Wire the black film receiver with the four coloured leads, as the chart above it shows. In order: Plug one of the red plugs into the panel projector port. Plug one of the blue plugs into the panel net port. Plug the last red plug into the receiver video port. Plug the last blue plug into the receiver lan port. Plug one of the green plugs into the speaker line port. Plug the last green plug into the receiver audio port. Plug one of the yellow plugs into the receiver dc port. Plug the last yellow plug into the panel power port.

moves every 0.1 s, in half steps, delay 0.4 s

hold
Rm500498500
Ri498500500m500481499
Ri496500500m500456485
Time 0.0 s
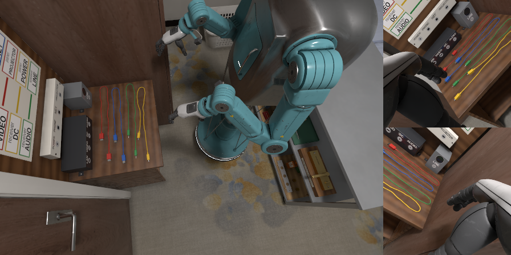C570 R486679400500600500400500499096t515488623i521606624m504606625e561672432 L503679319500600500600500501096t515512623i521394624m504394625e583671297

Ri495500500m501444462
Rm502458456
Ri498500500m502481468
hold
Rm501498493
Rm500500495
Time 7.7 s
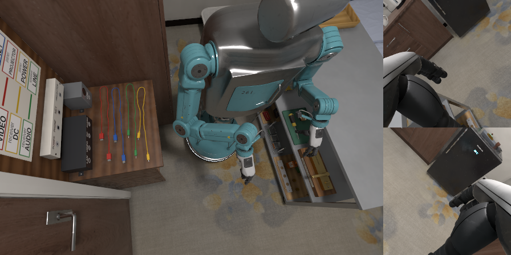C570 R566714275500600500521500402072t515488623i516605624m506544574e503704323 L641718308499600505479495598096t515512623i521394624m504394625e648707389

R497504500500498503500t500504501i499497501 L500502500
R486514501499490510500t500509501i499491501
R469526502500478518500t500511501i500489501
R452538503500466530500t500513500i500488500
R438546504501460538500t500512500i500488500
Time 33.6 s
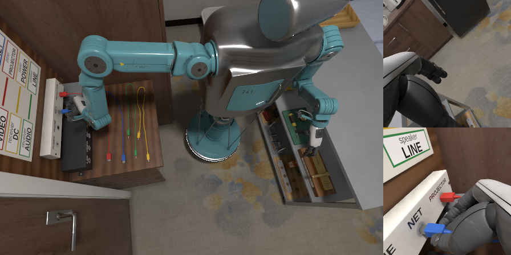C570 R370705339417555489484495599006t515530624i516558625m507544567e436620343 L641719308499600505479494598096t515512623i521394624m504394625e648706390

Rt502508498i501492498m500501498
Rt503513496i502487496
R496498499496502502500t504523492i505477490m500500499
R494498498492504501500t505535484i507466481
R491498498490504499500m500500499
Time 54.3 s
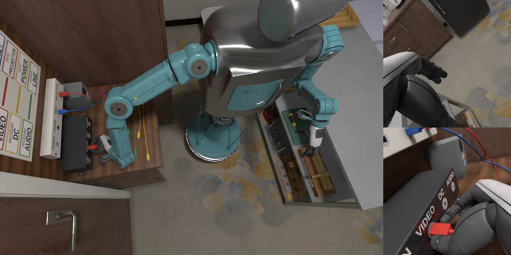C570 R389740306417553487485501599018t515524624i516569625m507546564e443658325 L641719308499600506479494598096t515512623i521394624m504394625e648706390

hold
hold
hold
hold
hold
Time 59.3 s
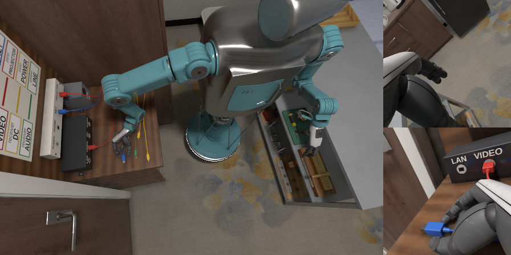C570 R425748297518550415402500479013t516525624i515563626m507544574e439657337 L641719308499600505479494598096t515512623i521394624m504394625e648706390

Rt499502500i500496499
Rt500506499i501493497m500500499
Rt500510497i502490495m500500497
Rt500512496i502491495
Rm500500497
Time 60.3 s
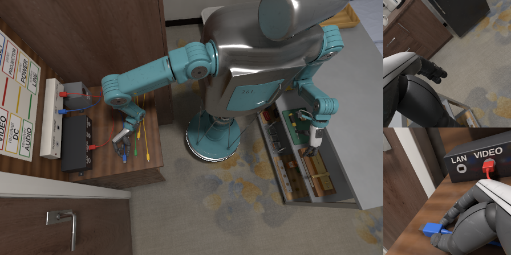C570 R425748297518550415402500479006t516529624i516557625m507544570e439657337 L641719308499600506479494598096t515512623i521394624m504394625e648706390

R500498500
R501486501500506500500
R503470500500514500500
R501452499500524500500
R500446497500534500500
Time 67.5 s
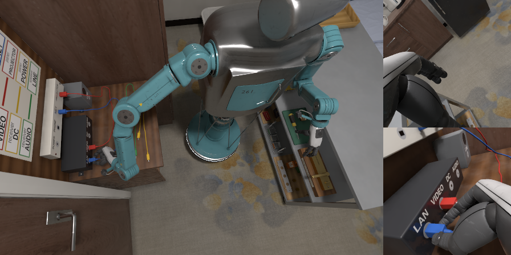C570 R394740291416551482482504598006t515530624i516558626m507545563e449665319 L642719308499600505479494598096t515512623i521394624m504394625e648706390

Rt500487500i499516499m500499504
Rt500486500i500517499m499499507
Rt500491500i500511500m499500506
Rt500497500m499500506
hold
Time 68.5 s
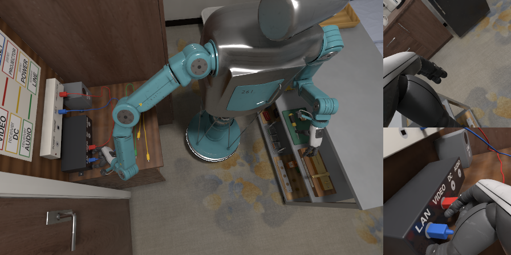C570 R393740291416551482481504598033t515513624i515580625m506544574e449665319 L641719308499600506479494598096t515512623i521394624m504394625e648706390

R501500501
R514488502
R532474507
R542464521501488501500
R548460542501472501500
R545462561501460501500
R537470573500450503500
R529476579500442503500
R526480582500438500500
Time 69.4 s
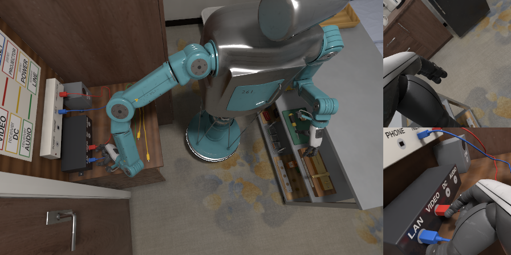C570 R401733295418550474472503596033t515513624i515580625m506544574e443656325 L641719308499600506479494598096t515512623i521394624m504394625e648706390

R528484583501438499500
R528492580501438501500
R526506579501438501500
R525522578501438501500
R526532576500438500500
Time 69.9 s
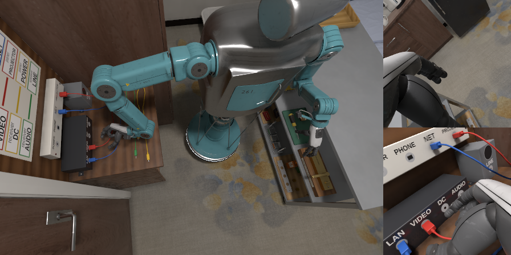C570 R411727314440550437428502570033t515514624i515580625m506544574e436640336 L641719308499600505479494598096t515512623i521394624m504394625e648706390

R526538576500438500500
R524536572500442500500
R522532562500448503500
R519526548501458501500
R514518536500470500500
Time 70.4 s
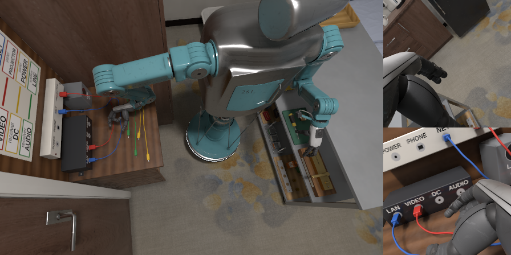C570 R419732333483550415402501520033t515514624i515580625m506544574e436651341 L641719308499600506479494598096t515512623i521394624m504394625e648706390

R509512524500480500500
R504506511
hold
hold
hold
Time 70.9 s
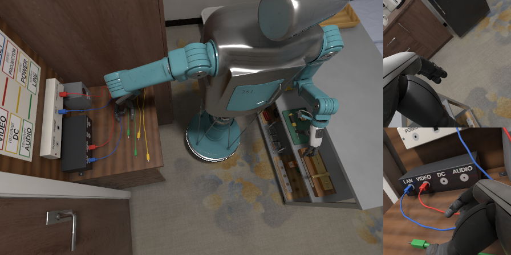C570 R425738345513550414401500485033t515514624i515580625m506544574e440664348 L641719308499600505479494598096t515512623i521394624m504394625e648706390

hold
hold
R499500499
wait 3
R502504489t500506500i500495500
R504510477
R508516464t500506500i500495500
R509520457500502500500t500504500i500495500
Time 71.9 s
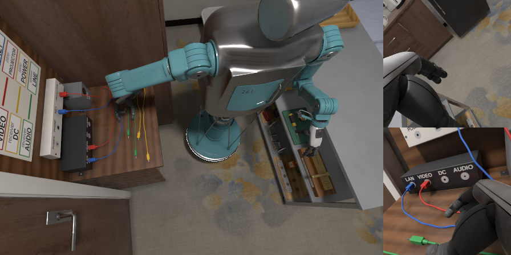C570 R425739345513550414401500485033t515514624i515580625m506544574e440664348 L641719308499600506479494598096t515512623i521394624m504394625e648706390

R507522456t500503500i500495500e504504480
R507522461t500503500i500495500
R505520470t500503500i500495500
R504520480t500503500i500495500
R502518489t500503500i500495500
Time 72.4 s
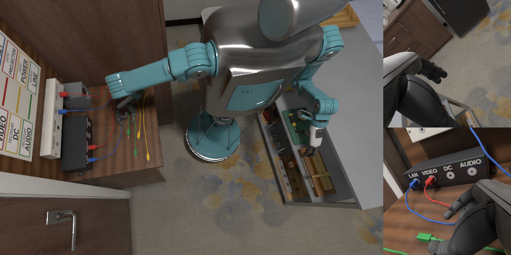C570 R426743336512550414401500486023t515521624i515573625m506544574e440664345 L641719308499600505479494598096t515512623i521394624m504394625e648706390

R501514493t500503500i500495500
R500508497t500504500i500495500
Ri500495500
Rt499504500i500495500
Rt499504500i500494500
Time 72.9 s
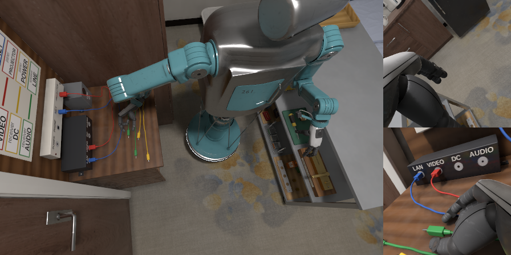C570 R427748331512550414401500486015t516525624i515567625m506544574e442666344 L641719308499600506479494598096t515512623i521394624m504394625e648706390

Rt499504500i500493500
Rt499504500i500493500
Rt499504500i501492499
Rt499505500i501492499
Rt499503500
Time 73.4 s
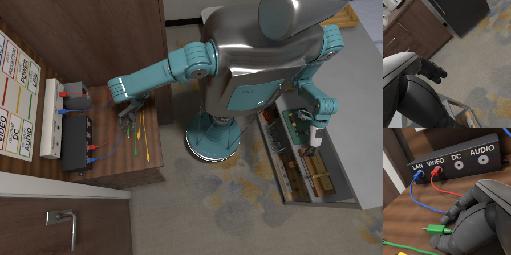C570 R427748331512550414401500486008t516529624i516561626m506544574e442666344 L641719308499600506479494598096t515512623i521394624m504394625e648706390

Rt499504499i501494498
Rt499508497i501491496m500500497
Rt500511496i502488495
Rm500500497
Rt499512497m501500497
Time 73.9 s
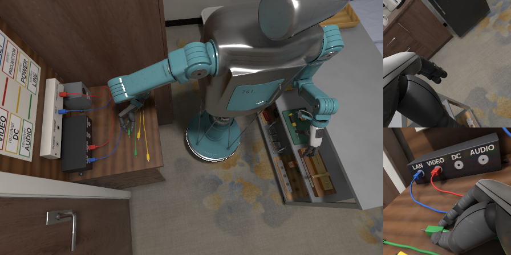C570 R427748331512550414401500486002t516532625i516555627m506544574e442666344 L641719308499600505479494598096t515512623i521394624m504394625e648706390

Rt499511497m501500497
hold
Rm500500497
hold
Rm500500497
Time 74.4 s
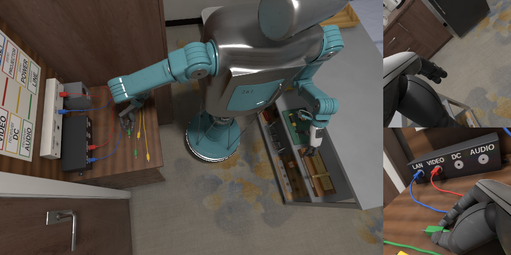C570 R427748331512550414401500486001t517533624i517554626m506544570e442667344 L641719308499600505479494598096t515512623i521394624m504394625e648706390

R500498500500502500500
R500486500501508501500m500500497
R501468501501514501500t499509498i501490497m500501498
R500450506500524500500t501506498i501493498
R495442514500534500500t501505499i501494499m500500501
R481450534499546501500i501494498m500500502
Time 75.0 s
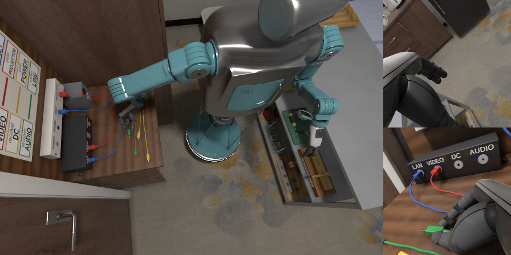C570 R427747331510550414401500488001t515533624i517554626m507544565e441665343 L641719308499600506479494598096t515512623i521394624m504394625e648706390

R469466553499554501500t501507498i501492497
R466476563499558499500t501508498
R462478565499560499500t501509497i501491497m500500499
R460480563500562500500t501510497i501490497
R460482563501562501500t502511497i502489496m500500498
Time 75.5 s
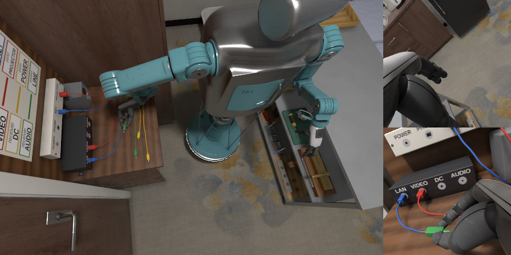C570 R423735338480550416403499523002t515532625i516555626m507544565e438656342 L641719308499600505479494598096t515512623i521394624m504394625e648706390

R456494568501560501500i502488496
R452508572500560500500
R449522575500562500500t501511497
R447528576500562500500
R445530571500558500500
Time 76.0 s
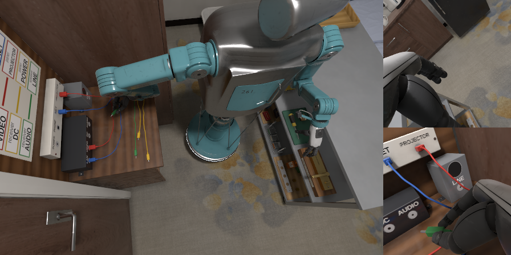C570 R410730356439550438429500570002t516533624i516554626m507545564e436650341 L641719308499600506479494598096t515512623i521394624m504394625e648706390

R443530562500552500500
R440526538500536500500
R439520515501520499500
R448512502501508499500
R463508497
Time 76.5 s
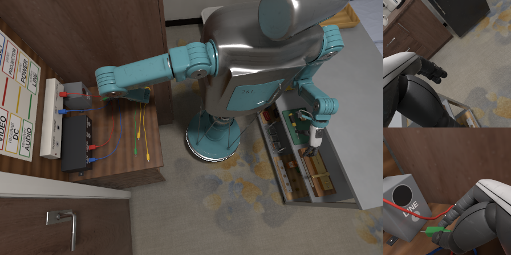C570 R396737377416549476473500596002t516533624i516554626m507545563e437650341 L641719308499600505479494598096t515512623i521394624m504394625e648706390

R481504497t500510497m500501499
Rt500506498i502492497
Rt500505499i501493498m500500501
Rm500499503
hold
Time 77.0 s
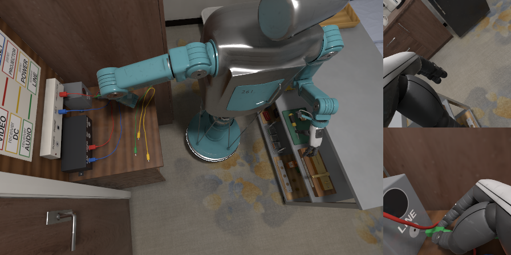C570 R385740378415550484482500598002t516533624i516554626m507545563e437652341 L641719308499600505479494598096t515512623i521394624m504394625e648706390

Rm500499502
R497500497500506500500
R491500495500514500500
R487500494500514500500
R486500495500508500500
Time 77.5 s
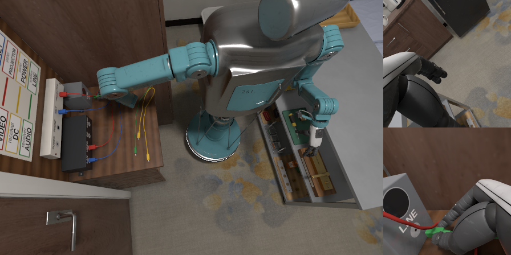C570 R384740379415550485482500598003t515531625i516554626m507544566e437652341 L641719308499600506479494598096t515512623i521394624m504394625e648706390

R489500498
R490500499
R493500499
R491500498
R491500498t501508498i501492497m500500501
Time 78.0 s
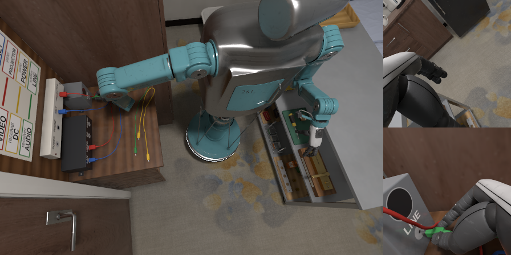C570 R382740378414550491490500599002t515531625i516554626m507544566e437652340 L641719308499600506479494598096t515512623i521394624m504394625e648706390

Rt501509498i501491497m500501500
Rt502510498i502490497m500501499
Rt502511497i502489496m500501498
Rt502512497i502487496m500500497
Rt502516495i503483493m500500499
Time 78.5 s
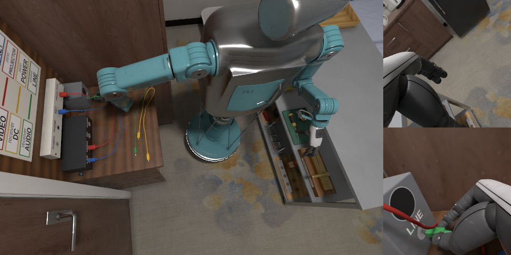C570 R381740378414550491490500599002t514532624i516554626m507544566e437652340 L642719308499600505479494598096t515512623i521394624m504394625e648706390

R493498499497502500500t504527490i506472487
R493498499496502499500t506537482i508462477
R490498496493504499500t506538482
R488498495492504501500m500500499
R485496492493504502500i508462477
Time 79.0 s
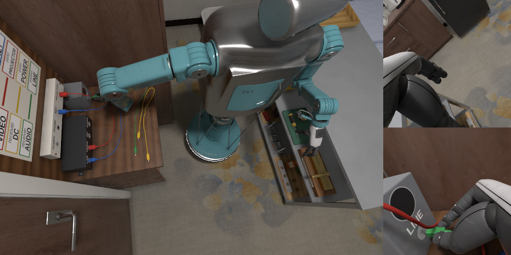C570 R381740378414550492491500600001t514533624i517553626m507545564e437652340 L641719308499600505479494598096t515512623i521394624m504394625e648706390

R485498492494502500500
R481498491
R478498491
R475498489
R474498487
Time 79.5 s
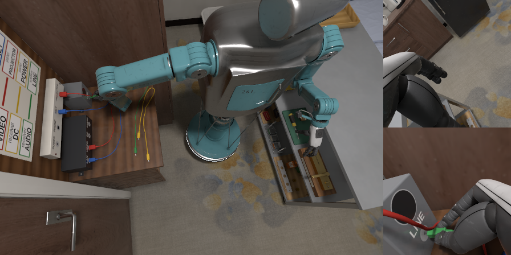C570 R379740377414550492494506600000t511534624i517553626m507545563e436650340 L642719308499600505479494598096t515512623i521394624m504394625e648706390

R477500487
hold
R481502488
R484502488
R490504494504496501500
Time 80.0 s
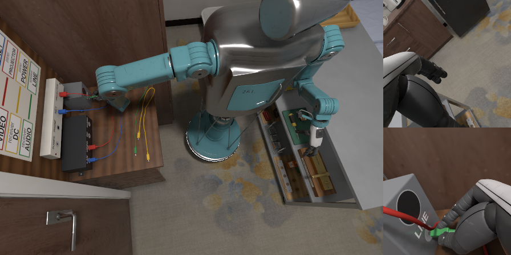C570 R378739377414550492495506600000t505536623i517553626m507545563e436649340 L642719308498600505480494598096t515512623i521394624m504394625e648706390

R496506499507492501500
hold
R496504496503496500500t514536483i507463477
hold
hold
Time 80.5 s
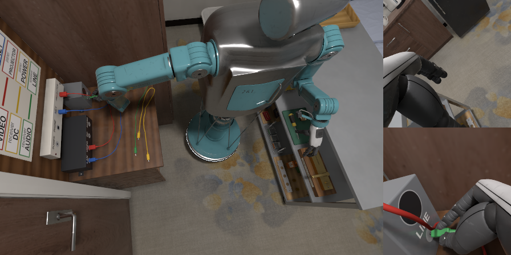C570 R378739377414550492492503600000t505535623i517552626m507545563e437650340 L642719308499600505479494598096t515512623i521394624m504394625e648706390

R508506499503496500500t514534485i507465480
R521508503506496500500t513528489i505472485m500500499
R527508505504496498500t512524492i504475488
R527506503t511521493i504478490
R519500503t512517496i503483493
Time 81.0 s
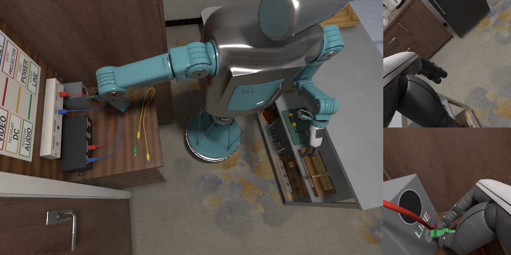C570 R378739377413549492492501600000t505535623i517551626m507545563e437651340 L642719308499600505479494598096t515512623i521394624m504394625e648706390

R516502503t512510499i501490497
R513500503t512508499i502492497m500500501
R510500501t511510499m500500502
R504500501t509512498i501492497
Rm500500502
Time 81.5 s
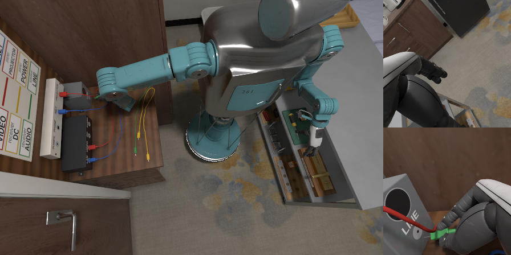C570 R384740378414550491490500599000t504533624i517550625m507545562e437651340 L641719308499600506479494598096t515512623i521394624m504394625e648706390

hold
Rm500499502
hold
R506500500t507515497
R514500502
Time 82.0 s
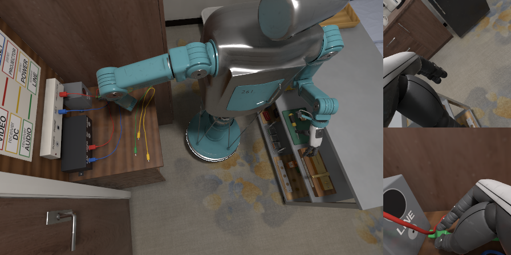C570 R385740379414550491490500599002t509529625i517549625m507545565e437651340 L641719308499600506479494598096t515512623i521394624m504394625e648706390

R517500502
Ri501492497m500501499
hold
hold
hold
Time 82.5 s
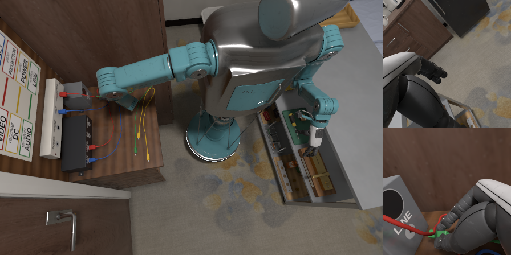C570 R387740379414550491490500599002t509529625i517549625m507544566e437651340 L641719308499600506479494598096t515512623i521394624m504394625e648706390

R521498500500498500500
R542498497500492500500
R561496485500482500500
R573494471500472500500
R576492463499466501500t506516497
R571492462499464501500t507517496i502490496m500500499
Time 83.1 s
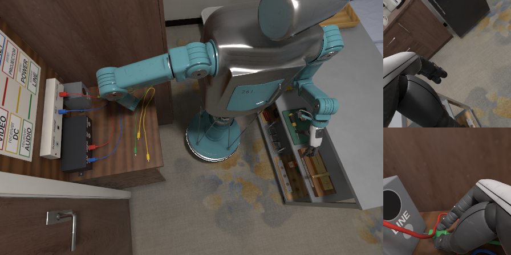C570 R392740378414550489487500599003t509529625i517549625m507545565e437651340 L641719308499600506479494598096t515512623i521394624m504394625e648706390

R570492460499464501500t507519496i502489496
R570492460500464500500t507520495i502488495m500500498e508528497
R570492460500464500500t507522494i502486494
R568492459499464501500t507522494i503484494
R568492462499464501500
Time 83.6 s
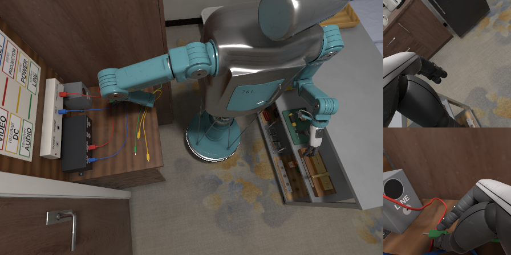C570 R409738370420550468463500593002t509529626i517549625m507545565e438655341 L641719308499600506479494598096t515512623i521394624m504394625e648706390

R565492459500464500500
R550498446500466500500
R528506434499470501500
R491518428499482501500t507519495i503485494
R460526427500492500500t507518496i502487495
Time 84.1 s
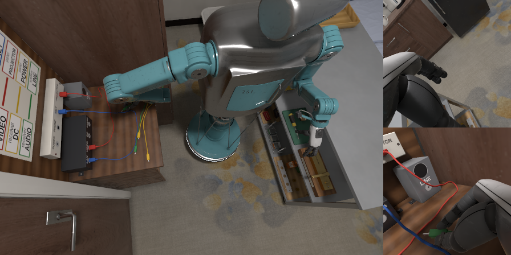C570 R428736358434550444435500576001t509531625i517551625m507545563e440663340 L641719308499600505479494598096t515512623i521394624m504394625e648706390

R449530434t507514497i502491497
R454530446t507516497i502491497
R466526462t507518496i502490496
R479522476t507519495i502487495
R491514486t506516496i501487495
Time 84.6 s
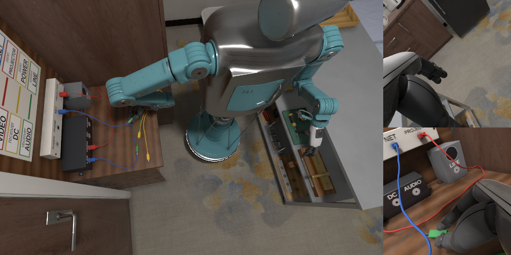C570 R428739340445549433423500564002t509530626i517550625m507545563e441662337 L641719308499600506479494598096t515512623i521394624m504394625e648706390

Rt505512497i500489496
Rt506511497m500500501
hold
Rt506513497m500500502
hold
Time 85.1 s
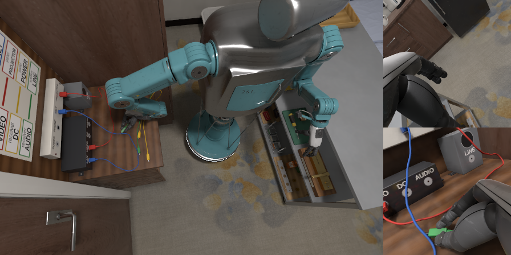C570 R422745332445550433423500564001t510532625i517552626m507545563e441662336 L641719308499600506479494598096t515512623i521394624m504394625e648706390

hold
hold
R500500503
hold
hold
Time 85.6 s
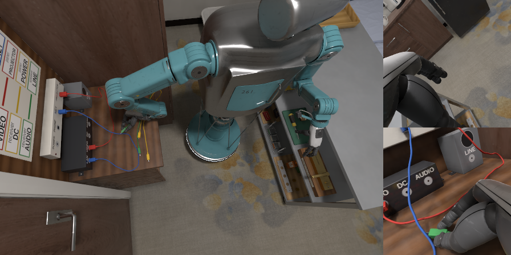C570 R422745333445550433423500564002t511531625i516552626m507545565e441662336 L641719308499600506479494598096t515512623i521394624m504394625e648706390

Rt504513497
hold
R501502499
R501506499
R500508500
R500510500
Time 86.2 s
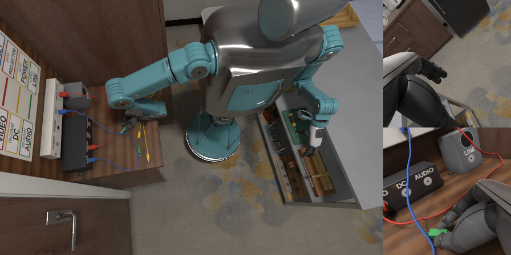C570 R422745333445550433423500564002t510531625i516552626m507545565e441662336 L641719308499600506479494598096t515512623i521394624m504394625e648706390

R500510500
R500500500t503514497i502487496
Rt501515496i502486495m500500499
hold
Rt505516496i502488496m500500498
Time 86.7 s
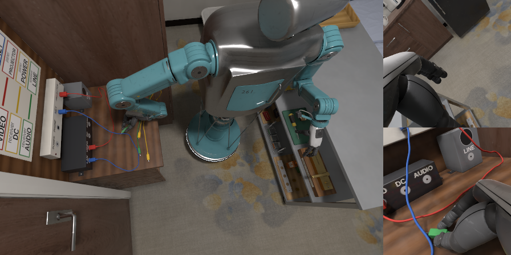C570 R422747333445549433423500564002t512531626i516552626m507545565e442664336 L642719308499600505479494598096t515512623i521394624m504394625e648706390

hold
hold
R499500499
Rt505510497i501495498m500500501
Rt504496499i499515502m500499506
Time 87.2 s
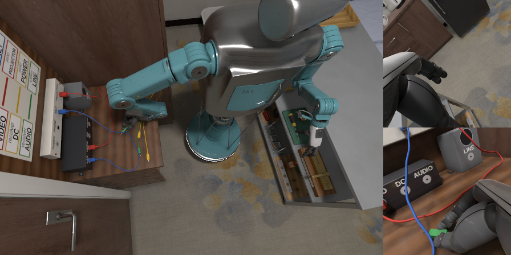C570 R422746333445550433423500564002t511531626i517551626m507545563e441663336 L641719308499600506479494598096t515512623i521394624m504394625e648706390

Rt504484499i498525501m499499509
Rt503483499i498528499m499501507
Ri499521497m500500506
Ri500510498m500500502
Rm500499502
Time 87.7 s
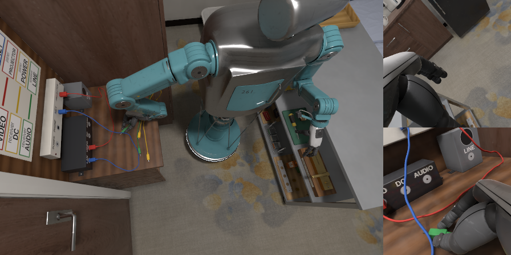C570 R422746333445550433423500564017t514523625i515566628m506544570e441663336 L641719308499600506479494598096t515512623i521394624m504394625e648706390

hold
hold
hold
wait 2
R506486505
R514470515
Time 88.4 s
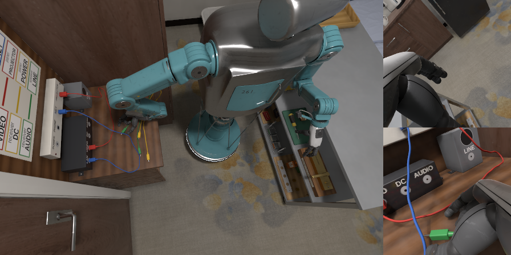C570 R422746333445550433423500564034t515513624i515581625m506543574e441663336 L641719308499600506479494598096t515512623i521394624m504394625e648706390

R528468532
R538474547
R538484547
R531490538
R518496522
hold
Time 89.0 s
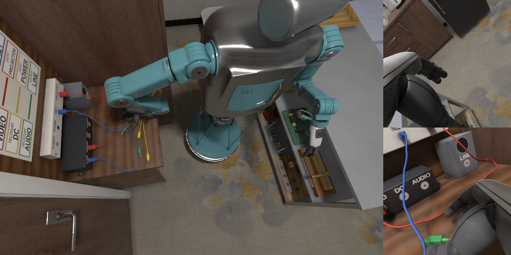C570 R428740340445550433423500564034t515513624i515581625m506543574e441662337 L641719308499600505479494598096t515512623i521394624m504394625e648706390

hold
hold
R500500500
hold
hold
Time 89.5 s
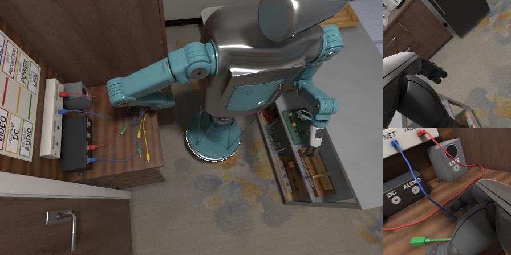C570 R431739344445550433423500564034t515513624i515581625m506543574e441664339 L641719308499600506479494598096t515512623i521394624m504394625e648706390

hold
hold
hold
R493504493500494500500t500505500i500495500
R486510485500488500500t500506500
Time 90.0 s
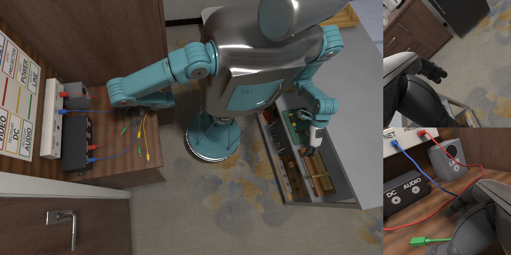C570 R431739344445550433423500564034t515513624i515581625m506543574e441664339 L641719308499600506479494598096t515512623i521394624m504394625e648706390

R476516476500482500500i500495500
R470520471500478500500t500504500i500495500
R470520471500476500500t500503500i500495500
R476520473500480500500t500503500i500495500
R483520480500486500500t500504500i500495500
R489520485t500504500i500495500
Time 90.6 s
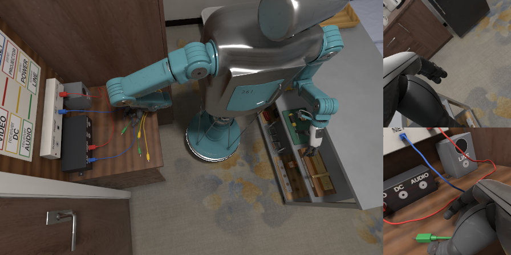C570 R426743338455549426415500552025t515519624i515574625m506543574e441664339 L641719308499600506479494598096t515512623i521394624m504394625e648706390

R495516490501498499500t500504500i500495500
R497512495t500504500i500495500
R497508497t500504500i500495500
R499504499500500500500t499504500i500495500
Rt499504500i500495500
